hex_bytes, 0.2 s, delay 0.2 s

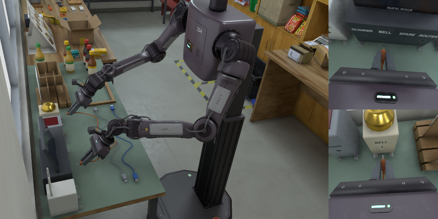R -390 975 1330, -61 76 -24, -37 0 93, 11. L -252 974 987, -63 74 -24, -36 0 93, 11. Base. Camera 1032, 5 57 82, 100 -9 0

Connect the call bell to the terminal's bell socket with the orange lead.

8577FF847800800800FFF84F801852800800800FFF800800800
